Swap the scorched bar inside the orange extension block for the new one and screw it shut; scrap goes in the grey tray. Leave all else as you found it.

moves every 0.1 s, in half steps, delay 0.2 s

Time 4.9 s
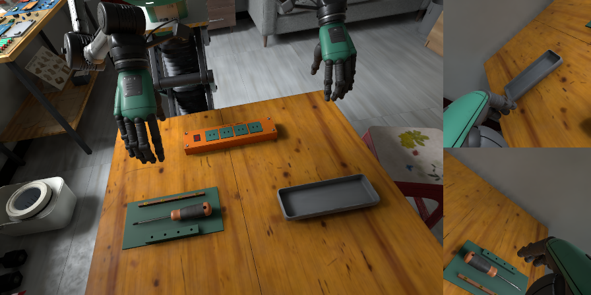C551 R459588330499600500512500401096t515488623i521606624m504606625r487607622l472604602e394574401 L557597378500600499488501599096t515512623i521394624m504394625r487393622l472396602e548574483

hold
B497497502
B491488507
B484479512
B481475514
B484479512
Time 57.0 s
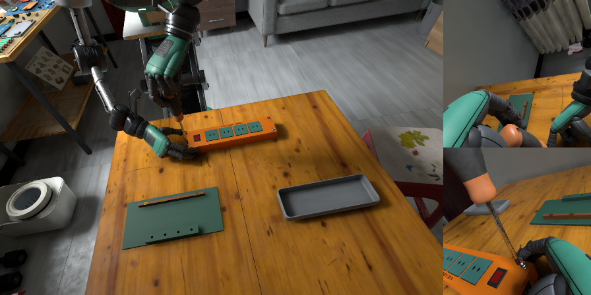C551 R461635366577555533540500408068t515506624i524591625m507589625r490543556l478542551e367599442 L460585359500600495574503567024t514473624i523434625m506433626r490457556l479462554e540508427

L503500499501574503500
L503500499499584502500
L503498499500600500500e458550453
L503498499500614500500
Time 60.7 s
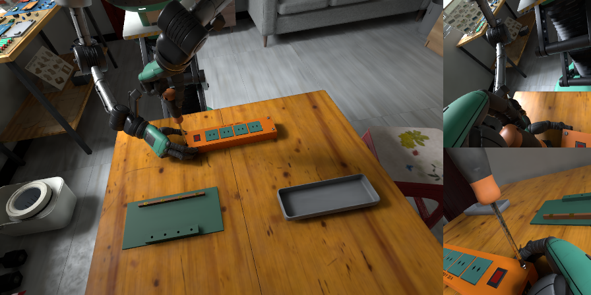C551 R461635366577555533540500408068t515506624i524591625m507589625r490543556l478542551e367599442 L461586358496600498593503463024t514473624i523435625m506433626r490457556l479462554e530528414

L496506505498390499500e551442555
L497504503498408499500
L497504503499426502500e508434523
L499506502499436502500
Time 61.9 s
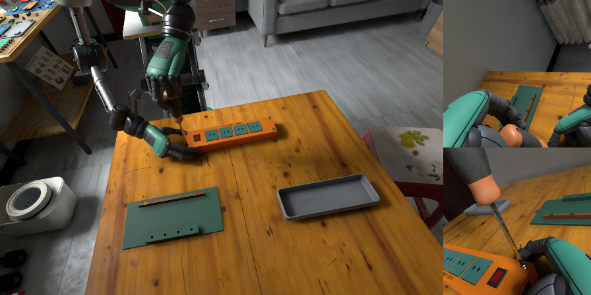C551 R461635366577555533540500408068t515506624i524591625m507589625r490543556l478542551e367599442 L460586359502600496529504596024t514473624i523435625m506433626r490457556l479462554e538513423

L497508497499388497500e412506435
L499508497501388496500e404506438
L501506498501388496500e401506446
L501506498501388496500
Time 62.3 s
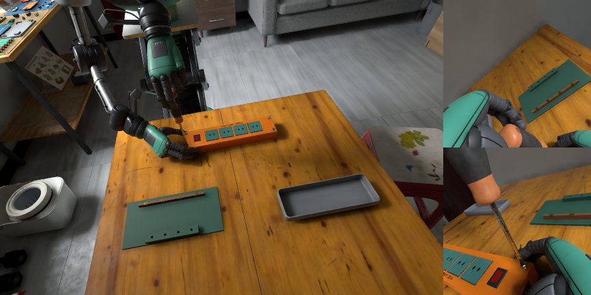C551 R461635366577555533540500408068t515506624i523591625m507589625r490543556l478542551e367598442 L459586358504600498453504588024t514473624i523435625m506433626r490457556l479462554e522514411

L501506498501388498500e413528463
L501508498501388498500e419526472
L503506499501396498500e426510481
L502506501501406496500e436508488
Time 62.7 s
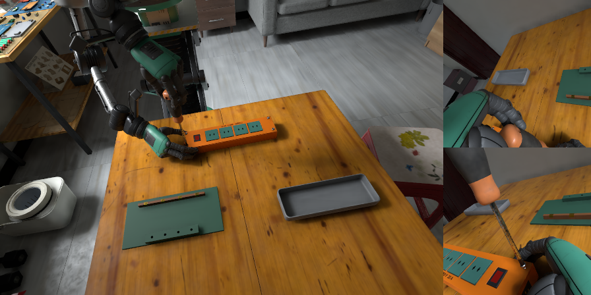C551 R461635366577555533540500408068t515506624i523591625m507589625r490543556l478542551e367599442 L460586357504600501408503539024t514473624i523435625m506433626r490457556l479462554e505518403

L503506499501424498500
L502506501501442498500
L502502501500464500500
L499494502502486501500
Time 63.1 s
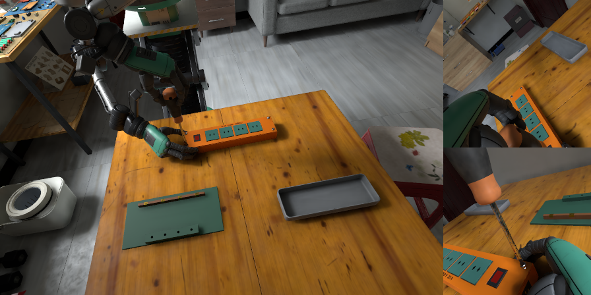C551 R461635366577555533540500408068t515506624i524591625m507589625r490543556l478542551e367599442 L460586357503600504403504476024t514473624i523435625m506433626r490457556l479462554e496520401

L500488500500506500500
L500490500500520500500
L499494502500538500500
L497498503500560500500e527472508
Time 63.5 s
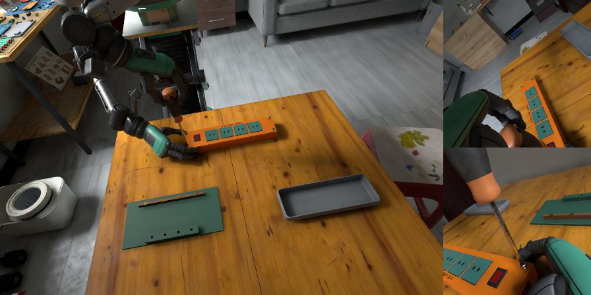C551 R461635366577555533540500408068t515506624i524591625m507589625r490543556l478542551e367599442 L460585357503600504403504476024t514473624i523435625m506433626r490457556l479462554e496520402

L497498503500582500500
L499498504500602500500
L499498504499612502500e568462525
L498498506499616502500
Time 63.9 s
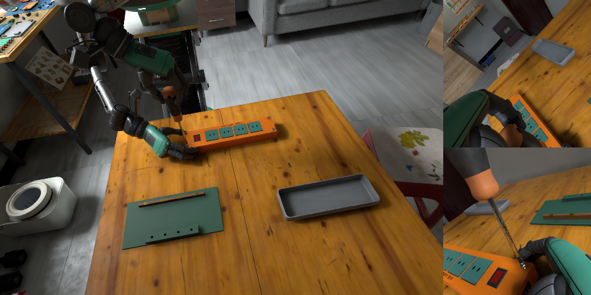C551 R461635366577555533540500408068t516506624i524591625m507589625r490543556l478542551e367599442 L460585357505600503402504520024t514473624i523435625m506433626r490457556l479462554e504514404

L500498506499616502500e589470542
L500500506501616503500
L502500505501616503500e596488557
L502496505499616502500
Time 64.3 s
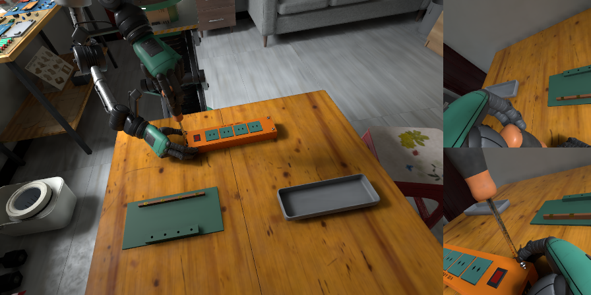C551 R461635366577555533540500408068t516506624i524591625m507589625r490543556l478542551e367599442 L459585358505600498457504590024t514473624i523435625m506433626r490457556l479462554e521508412

L502496505499610502500e579504561
L502500505501602503500
L504500501501594503500e541496542
L504498500500582504500
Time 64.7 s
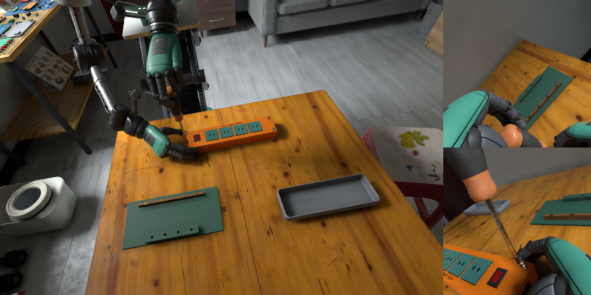C551 R461635366577555533540500408068t516506624i524591625m507589625r490543556l478542551e367599442 L459585359504600496524503597024t514473624i523434625m506433626r490457556l479462554e537508423

L505496498500570504500
L504494495499564504500
L504498495499566502500
L503500497501570503500
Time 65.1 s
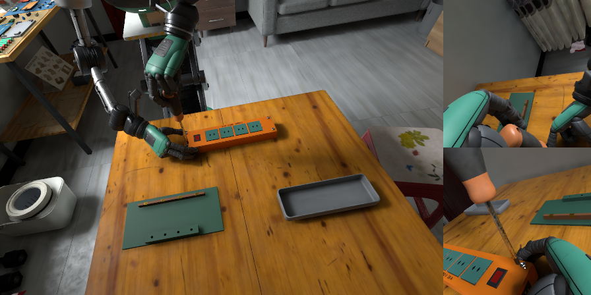C551 R461635366577555533540500408068t516506624i524591625m507589625r490543556l478542551e367600442 L460585360501600495572503569024t514473624i523434625m506433626r490457556l479462554e541509427

L503500499501574503500
L504500500501582503500
L503498499500598500500e458548453
L503498497499610502500
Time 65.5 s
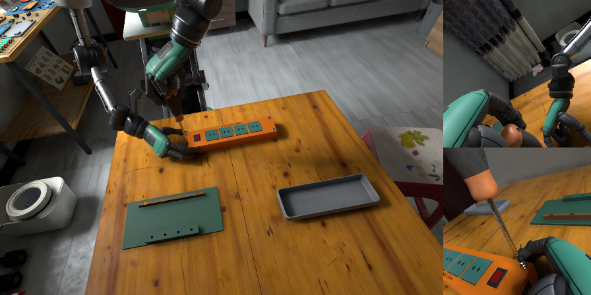C551 R461635366577555533540500408068t516506624i524590625m507589625r490543556l478542551e367600442 L461585359497600496598503519024t514473624i523434625m506433626r490457556l479462554e541522424

L500498496499616502500e415524432
L501502496502616501500
L500498496500614500500e388506434
L500498496501606498500
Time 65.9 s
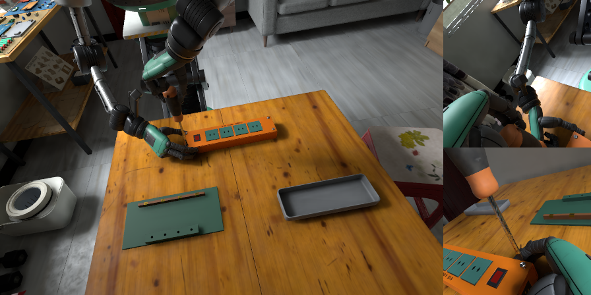C551 R461635366577555533540500408068t516506624i524590625m507589625r490543556l478542551e367599442 L461585358494600499582504444024t514473624i523434625m506433626r490457556l479462554e526528411

L499498497499592497500
L499498497499574497500
L501500498499556497500e442492483
L501500498500538496500
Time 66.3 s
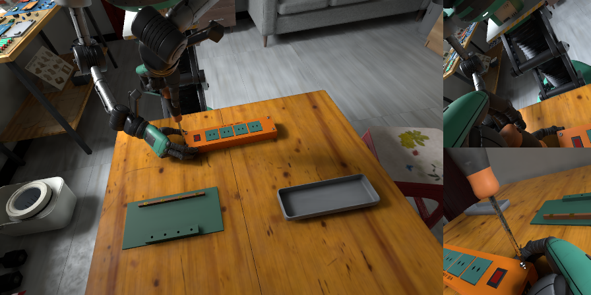C551 R461635366577555533540500408068t516506624i524590625m507589625r490543556l478542551e367599442 L461585358494600503531504405024t514473624i523434625m506433626r490457556l479462554e507529403

hold
L500498500499506497500
hold
hold
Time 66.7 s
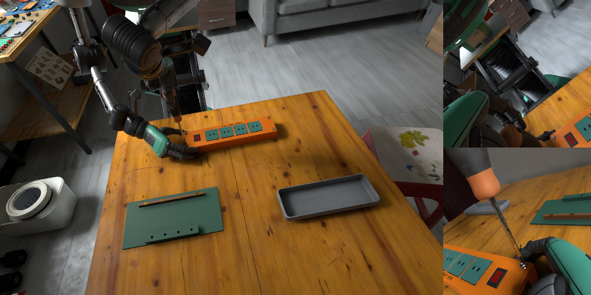C551 R461635366577555533540500408068t516506624i524590625m507589625r490543556l478542551e367599442 L461585358496600503515504401024t514473624i523434625m506433626r490457556l479462554e502528402

L502498501
L503500503501498498500
L503502503
L501506503
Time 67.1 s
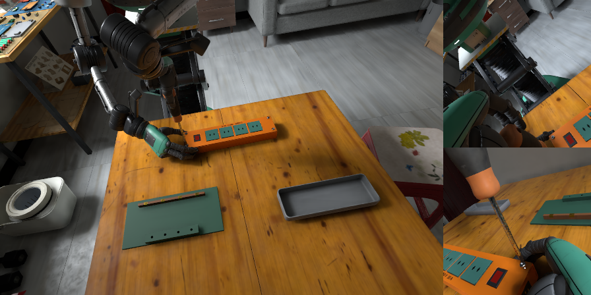C551 R461635366577555533540500408068t516506624i524590625m507589625r490543556l478542551e367599442 L461585358497600504515504401024t514473624i523434625m506433626r490457556l479462554e502528402

L500508500
L500508500
L500506500
hold
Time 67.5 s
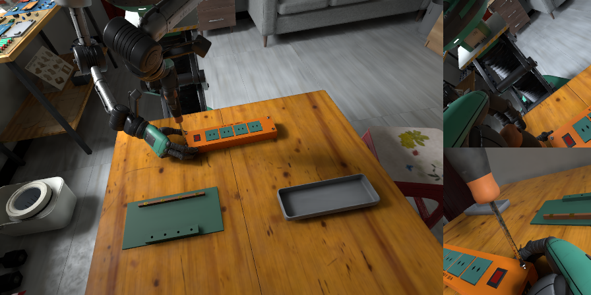C551 R461635366577555533540500408068t516506624i524590625m507589625r490543556l478542551e367599442 L462586358497600504515504401024t514473624i523434625m506433626r490457556l479462554e502529402

hold
L499504502498490499500
L499502502498480499500
L501502503500466500500
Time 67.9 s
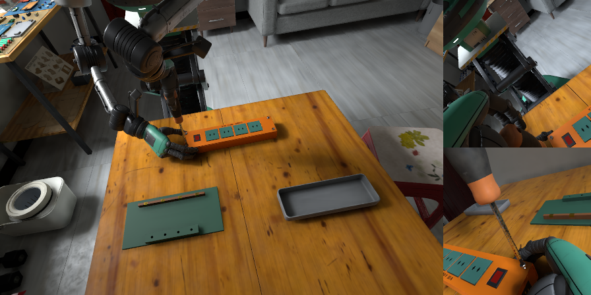C551 R461635366577555533540500408068t516506624i524590625m507589625r490543556l478542551e367599442 L461586358497600503519503402024t514473624i523435625m506433626r490457556l479462554e503529402

L501504503500452500500
L501504503500434500500e567500522
L501502503500418500500
L500502504500404500500e598496545
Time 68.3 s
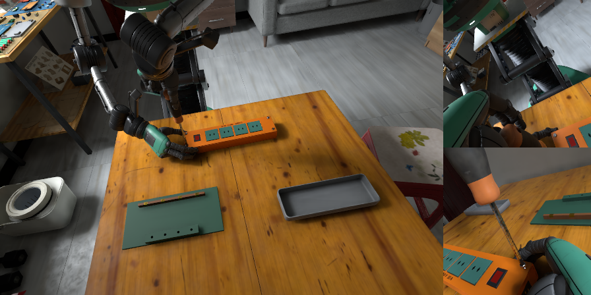C551 R461635366577555533540500408068t516506624i524590625m507589625r490543556l478542551e367599442 L461586358496600502547503412024t514473624i523435625m506433626r490457556l479462554e512530405

L499504504500394500500
L498504506500390500500e599486565
L498504506500388500500
L499504504500390500500e572466563
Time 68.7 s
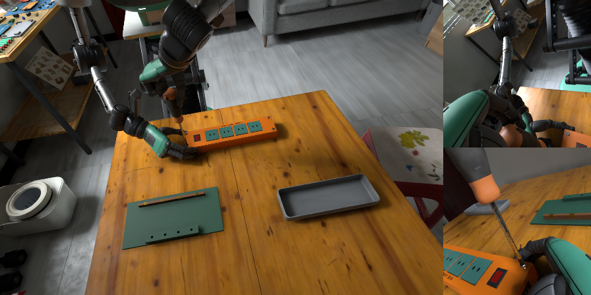C551 R461635366577555533540500408068t516506624i524590625m507589625r490543556l478542551e367599442 L461586359497600498596503473024t514473624i523435625m506433626r490457556l479462554e531528415

L497504503500394500500
L495504502497408501500e526436536
L497504503497424501500
L497504501500434500500
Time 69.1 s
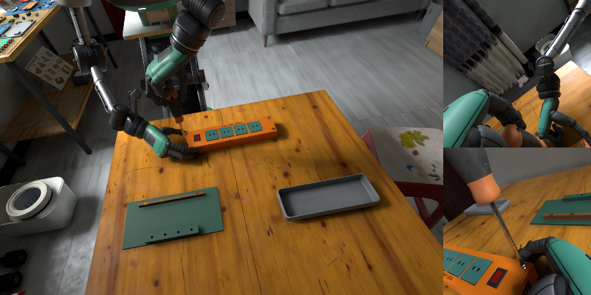C551 R461635366577555533540500408068t516506624i524590625m507589625r490543556l478542551e367599441 L460586359498600496594503534024t514473624i523435625m506433626r490457556l479462554e541519425

L497504501500438500500
L497504501501440498500e489464500
L499504502501440498500e498504495
L498506499500436500500
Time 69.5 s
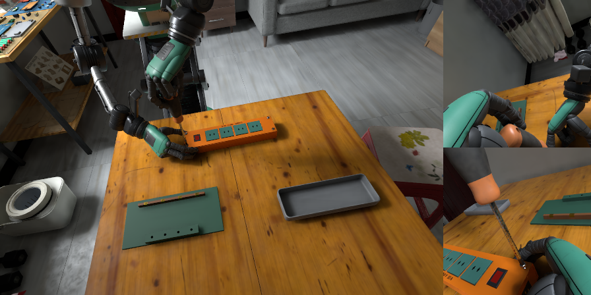C551 R461635366577555533540500408068t516506624i524590625m507589625r490543556l478542551e367599441 L460586359500600496567503575024t514473624i523435625m506433626r490457556l479462554e539507426

L498506499500422500500
L496506499501404498500
L497506497499392497500e437506443
L498506495499388497500
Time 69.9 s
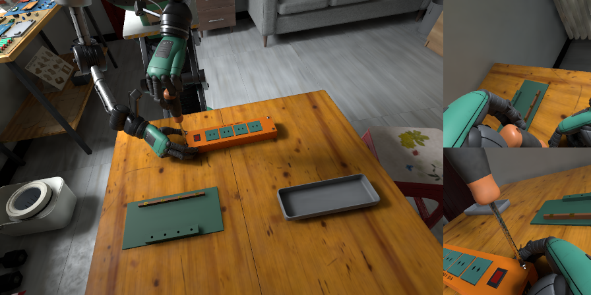C551 R461635366577555533540500408068t515506624i524590625m507589625r490543556l478542551e367599442 L459586359502600497515503599024t514473624i523435625m506433626r490457556l479462554e536510422

L498506495499388497500e411504437
Re506496502 L500506496501388498500
L501506498501388496500
L501506498501388496500
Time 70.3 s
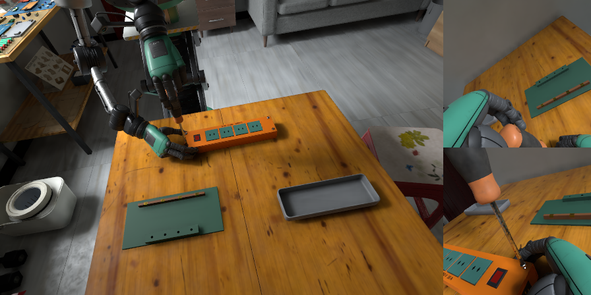C551 R461635366577555533540500408068t516506624i524590625m507589625r490543556l478542551e367600442 L459586357503600498449503586024t514473624i523435625m506433626r490457556l479462554e520511410

L501506498501388498500e417534465
L503506499501390498500
L503506499501398498500e434520482
L502506501503410499500e436500488
